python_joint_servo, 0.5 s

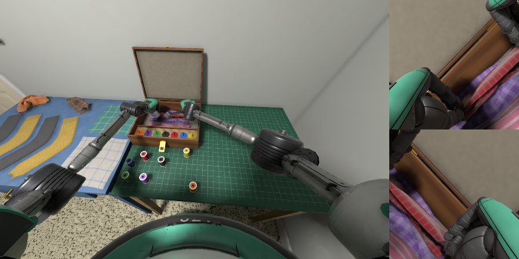R joints 57 2 -74 51 5 -43 61, 653 51 67, 30 1 -95, 93 20 30, 0, tips 15 34 124, 21 48 125, 4 46 125, -13 47 121, -28 49 109. L joints 36 28 -33 71 34 -36 2, 654 215 72, 29 -3 -96, -91 29 -29, 2, tips 14 -38 125, 21 -51 126, 4 -58 124, -12 -49 122, -27 -51 109. Torso joints 341. Base. Head 0 48. Camera 96 0 593, 64 0 -77, 0 -100 0
right.servo_j([1.003, 0.040, -1.287, 0.895, 0.096, -0.742, 1.069])
right.gripper.move(0.000)
right.move_thumb(0.015, 0.034, 0.124)
right.move_index(0.021, 0.048, 0.125)
right.move_middle(0.004, 0.046, 0.125)
right.move_ring(-0.013, 0.047, 0.121)
right.move_little(-0.028, 0.049, 0.109)
left.servo_j([0.622, 0.496, -0.582, 1.238, 0.600, -0.623, 0.037])
left.gripper.move(0.002)
left.move_thumb(0.014, -0.038, 0.125)
left.move_index(0.021, -0.051, 0.126)
left.move_middle(0.004, -0.058, 0.124)
left.move_ring(-0.012, -0.049, 0.122)
left.move_little(-0.027, -0.051, 0.109)
torso.move(0.341)
base.move(0.000, 0.000, 0.000)
head.move(0.000, 0.839)

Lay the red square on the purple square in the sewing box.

right.servo_j([0.997, 0.051, -1.286, 0.919, 0.100, -0.756, 1.067])
right.move_thumb(0.016, 0.041, 0.122)
right.move_index(0.020, 0.044, 0.123)
right.move_middle(0.004, 0.045, 0.124)
left.servo_j([0.616, 0.501, -0.581, 1.249, 0.600, -0.632, 0.042])
left.gripper.move(0.000)
left.move_thumb(0.016, -0.049, 0.122)
left.move_index(0.021, -0.044, 0.123)
left.move_ring(-0.012, -0.049, 0.121)
